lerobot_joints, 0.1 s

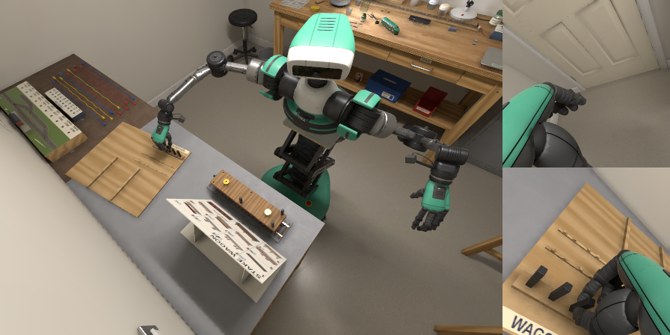R joints 108 78 -109 77 105 -44 -18, 568 -502 888, 1 0 -100, 98 20 1, 0, tips 15 36 124, 17 55 125, 7 43 72, -10 40 64, -21 39 58. L joints 136 138 -86 131 78 -94 12, 240 539 1029, 0 0 -100, -90 -43 1, 96, tips 15 12 123, 21 -106 124, 4 -106 125, -13 -107 122, -28 -104 102. Torso joints 218. Base. Camera 824 348 1826, -39 -39 -84, -65 76 -5
{"right_j1.pos": 107.7, "right_j2.pos": 77.9, "right_j3.pos": -109.3, "right_j4.pos": 77.3, "right_j5.pos": 105.2, "right_j6.pos": -43.6, "right_j7.pos": -18.1, "right_grip.pos": 0, "right_thumb_x.pos": 15.3, "right_thumb_y.pos": 35.7, "right_thumb_z.pos": 123.6, "right_index_x.pos": 16.8, "right_index_y.pos": 55.1, "right_index_z.pos": 124.8, "right_middle_x.pos": 6.5, "right_middle_y.pos": 43.4, "right_middle_z.pos": 71.7, "right_ring_x.pos": -9.7, "right_ring_y.pos": 40.0, "right_ring_z.pos": 63.7, "right_little_x.pos": -21.0, "right_little_y.pos": 39.3, "right_little_z.pos": 57.6, "left_j1.pos": 135.6, "left_j2.pos": 138.3, "left_j3.pos": -85.7, "left_j4.pos": 130.9, "left_j5.pos": 77.7, "left_j6.pos": -93.9, "left_j7.pos": 12.4, "left_grip.pos": 100, "left_thumb_x.pos": 15.1, "left_thumb_y.pos": 12.0, "left_thumb_z.pos": 123.1, "left_index_x.pos": 21.1, "left_index_y.pos": -105.7, "left_index_z.pos": 124.2, "left_middle_x.pos": 4.0, "left_middle_y.pos": -106.2, "left_middle_z.pos": 125.3, "left_ring_x.pos": -12.5, "left_ring_y.pos": -106.9, "left_ring_z.pos": 121.5, "left_little_x.pos": -28.1, "left_little_y.pos": -104.4, "left_little_z.pos": 102.2, "t1.pos": 217.5, "forward.pos": 0.0, "left.pos": 0.0, "turn_left.pos": 0.0}

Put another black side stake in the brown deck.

{"right_j1.pos": 108.8, "right_j2.pos": 78.3, "right_j3.pos": -108.4, "right_j4.pos": 77.7, "right_j5.pos": 104.4, "right_j6.pos": -45.5, "right_j7.pos": -17.5, "right_grip.pos": 0, "right_thumb_x.pos": 16.2, "right_thumb_y.pos": 46.2, "right_thumb_z.pos": 120.2, "right_index_x.pos": 18.1, "right_index_y.pos": 45.9, "right_index_z.pos": 121.5, "right_middle_x.pos": 6.6, "right_middle_y.pos": 43.4, "right_middle_z.pos": 68.7, "right_ring_x.pos": -9.8, "right_ring_y.pos": 40.0, "right_ring_z.pos": 60.7, "right_little_x.pos": -20.4, "right_little_y.pos": 39.2, "right_little_z.pos": 55.6, "left_j1.pos": 135.6, "left_j2.pos": 138.3, "left_j3.pos": -85.7, "left_j4.pos": 130.9, "left_j5.pos": 77.7, "left_j6.pos": -93.9, "left_j7.pos": 12.4, "left_grip.pos": 100, "left_thumb_x.pos": 15.1, "left_thumb_y.pos": 12.0, "left_thumb_z.pos": 123.1, "left_index_x.pos": 21.1, "left_index_y.pos": -105.7, "left_index_z.pos": 124.2, "left_middle_x.pos": 4.0, "left_middle_y.pos": -106.2, "left_middle_z.pos": 125.3, "left_ring_x.pos": -12.5, "left_ring_y.pos": -106.9, "left_ring_z.pos": 121.5, "left_little_x.pos": -28.1, "left_little_y.pos": -104.4, "left_little_z.pos": 102.2, "t1.pos": 217.5, "forward.pos": 0.1, "left.pos": -0.2, "turn_left.pos": 0.0}
